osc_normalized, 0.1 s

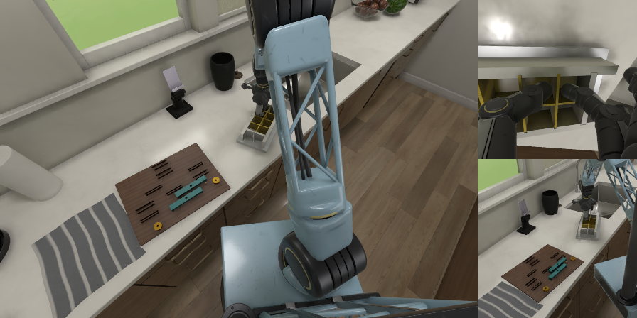R 752 -6 986, 18 -11 -98, 83 -51 21, 11, tips 0 -19 175, 30 98 174, 0 15 178, -30 100 174. Camera 12 196 1676, 55 -6 -83, -11 -99 0

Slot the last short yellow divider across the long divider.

[0.000, 0.000, 0.060, 0.000, 0.000, 0.000, 0.85, 0.000, 0.007, -0.001, 0.000, 0.047, -0.025, 0.000, 0.000, 0.000, 0.000, 0.040, -0.025]
